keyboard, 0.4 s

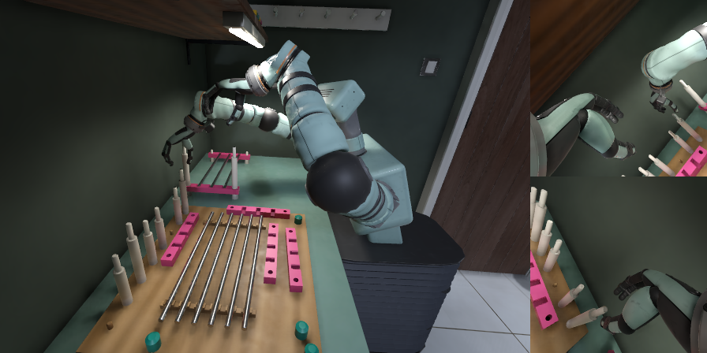R -263 307 742, 0 100 0, -96 0 -28, 40, tips 12 13 104, 18 65 105, 4 66 105. L -106 126 614, -41 91 11, 88 42 -21, 43, tips 9 -11 104, 18 -67 106, 4 -67 105. Base. Camera 512, 2 42 91, 100 -4 0

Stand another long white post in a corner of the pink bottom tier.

R> d1 f35 w1
